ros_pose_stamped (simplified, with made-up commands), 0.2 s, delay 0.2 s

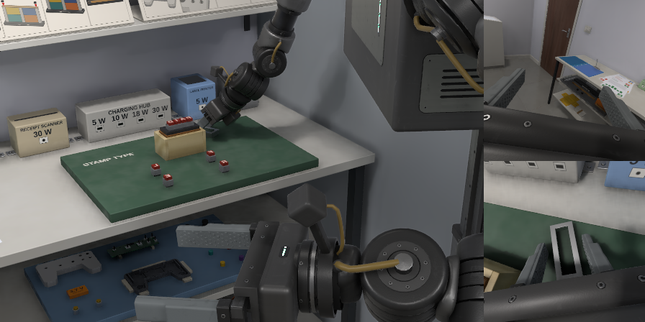R 383 -764 40, 58 -40 -71, -58 -82 0, 51. L 390 410 364, 96 -25 -7, -25 -97 1, 110. Camera 344 970 727, -3 -91 -41, -100 4 -2
right_pose: {position: {x: 0.3825, y: -0.7640, z: 0.0402}, orientation: {x: 0.881, y: -0.280, z: 0.364, w: 0.114}}
right_gripper: {position: 0.0514}
left_pose: {position: {x: 0.3902, y: 0.4096, z: 0.3645}, orientation: {x: 0.726, y: -0.090, z: 0.676, w: 0.090}}
left_gripper: {position: 0.1100}

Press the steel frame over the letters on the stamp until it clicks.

right_pose: {position: {x: 0.3823, y: -0.7640, z: 0.0401}, orientation: {x: 0.881, y: -0.280, z: 0.365, w: 0.114}}
right_gripper: {position: 0.0238}
